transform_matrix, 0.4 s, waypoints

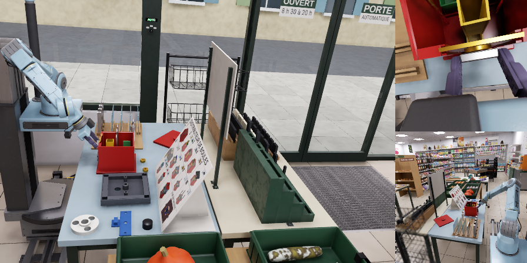R 316 -510 913, 61 0 -79, -2 -100 -1, 47. Base. Camera 433 -1930 1625, 21 88 -42, 98 -19 9
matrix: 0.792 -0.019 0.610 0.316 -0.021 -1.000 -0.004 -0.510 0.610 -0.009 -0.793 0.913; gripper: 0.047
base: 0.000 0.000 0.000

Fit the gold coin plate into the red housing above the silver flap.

matrix: 0.784 -0.018 0.621 0.316 -0.018 -1.000 -0.006 -0.510 0.621 -0.006 -0.784 0.906; gripper: 0.038
